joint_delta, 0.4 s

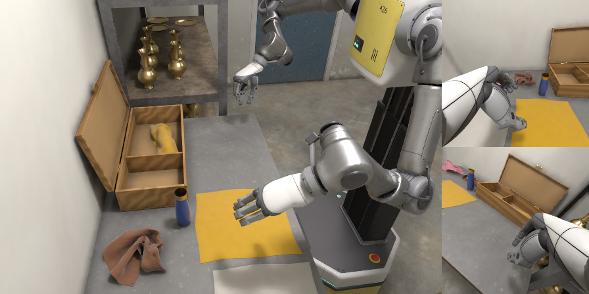R joints 44 62 -82 138 8 -65 93, 488 -131 133, 5 19 -98, 97 21 9, 7, tips 16 34 134, 16 68 135, 7 47 80, -11 44 71. L joints 8 24 22 121 38 -85 31, 569 436 182, 26 -45 -86, -92 -37 -8, 72, tips 11 -7 134, 25 -96 136, 6 -95 135, -11 -96 131. Torso joints 789. Base. Camera 709 925 742, -9 -78 -61, -99 12 0

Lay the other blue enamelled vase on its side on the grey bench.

R500500500500500500500499t499500500i500500500m500500500r500500500 L535447532386537603501502t500501500i500499500m500499500r500499500 B500500500
